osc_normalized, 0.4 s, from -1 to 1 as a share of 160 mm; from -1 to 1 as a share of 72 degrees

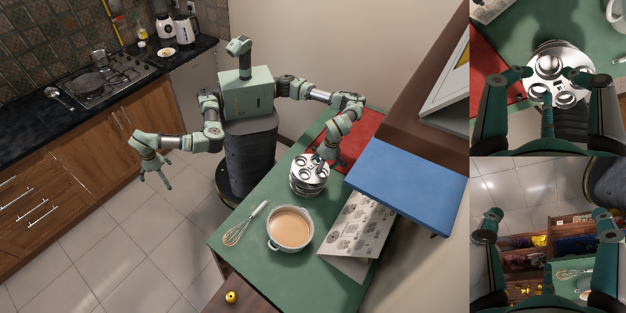R 427 -485 188, 0 0 -100, 0 100 0, 142, tips 0 -82 147, 71 41 147, -71 41 147. L 529 247 186, 0 0 -100, 68 -73 0, 53, tips 0 34 146, 30 -17 146, -30 -17 147. Base. Camera 1110 -201 1069, -63 6 -77, 17 98 -6

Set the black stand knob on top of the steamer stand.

[0.000, 0.000, 0.000, 0.000, 0.000, 0.000, -1.00, 0.000, 0.000, 0.000, 0.000, 0.000, 0.000, 0.000, 0.000, 0.000, -0.250, 0.053, 0.048, 0.000, -0.002, 0.222, 0.45, 0.000, -0.021, -0.004, -0.019, 0.011, -0.006, 0.020, 0.011, -0.006, 0.000, 0.000, 0.000]
